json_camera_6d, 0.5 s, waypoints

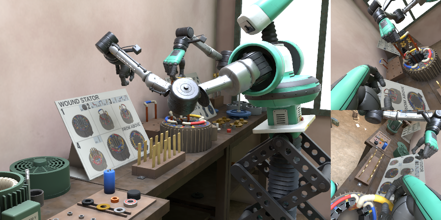R 53 -124 1743, 6 96 26, -54 25 -80, 0, tips 18 35 106, 19 56 108, 7 44 63, -10 43 56, -22 42 51. L -140 -101 1558, 7 89 45, -30 45 -84, 13, tips 18 -27 106, 17 -67 108, 6 -43 74, -10 -40 66, -22 -39 60. Base. Camera 1250, 1 -98 -18
{"right": {"position": [0.053, -0.124, 1.743], "rotation": [0.837, 0.090, -0.540, -0.544, 0.251, -0.801], "gripper": 0.000, "thumb": [0.018, 0.035, 0.106], "index": [0.019, 0.056, 0.108], "middle": [0.007, 0.044, 0.063], "ring": [-0.010, 0.043, 0.056], "little": [-0.022, 0.042, 0.051]}, "left": {"position": [-0.140, -0.101, 1.558], "rotation": [0.951, 0.074, -0.300, -0.301, 0.446, -0.843], "gripper": 0.013, "thumb": [0.018, -0.027, 0.106], "index": [0.017, -0.067, 0.108], "middle": [0.006, -0.043, 0.074], "ring": [-0.010, -0.040, 0.066], "little": [-0.022, -0.039, 0.060]}, "base": [0.000, 0.000, 0.000]}

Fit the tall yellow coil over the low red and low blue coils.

{"right": {"position": [0.058, -0.091, 1.726], "rotation": [0.882, 0.064, -0.466, -0.466, 0.260, -0.846], "gripper": 0.000, "thumb": [0.020, 0.052, 0.096], "index": [0.023, 0.040, 0.097], "middle": [0.007, 0.045, 0.063], "ring": [-0.010, 0.043, 0.056], "little": [-0.021, 0.041, 0.051]}, "left": {"position": [-0.140, -0.101, 1.558], "rotation": [0.951, 0.074, -0.300, -0.301, 0.447, -0.843], "gripper": 0.013, "thumb": [0.018, -0.027, 0.106], "index": [0.017, -0.067, 0.107], "middle": [0.006, -0.043, 0.074], "ring": [-0.010, -0.040, 0.065], "little": [-0.021, -0.039, 0.059]}, "base": [0.000, 0.000, 0.000]}
